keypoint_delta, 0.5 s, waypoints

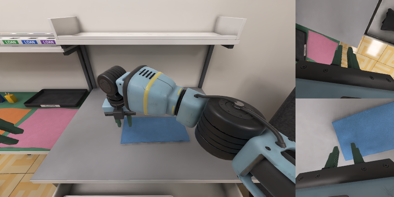R -95 379 347, 4 100 7, 100 -4 0, 34. L -329 247 186, 8 94 34, 8 33 -94, 15. Base. Head 0 36. Camera 543, 0 59 81, 100 0 0

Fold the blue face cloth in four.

R494521503505501498505499500 L496499499498500500499500500 E500501
